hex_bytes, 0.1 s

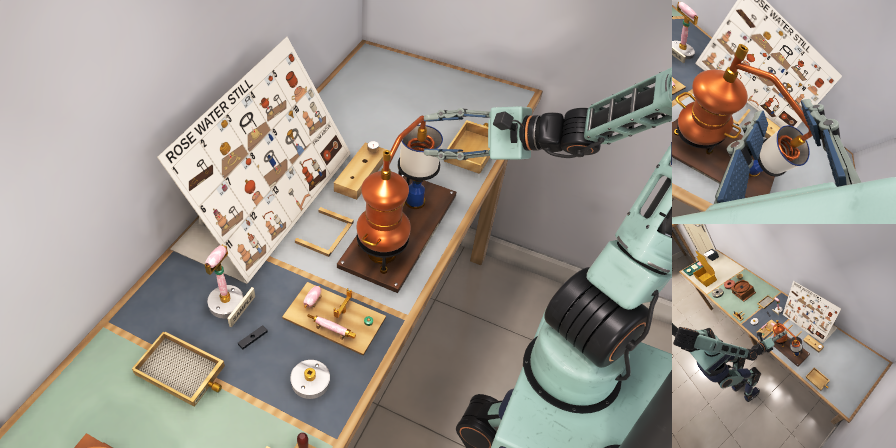R 186 864 1033, -83 36 42, 0 -76 65, 54. Base. Camera 1167, -1 74 68, 100 1 0

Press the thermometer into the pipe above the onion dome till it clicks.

8008008008008008009C17B476C800
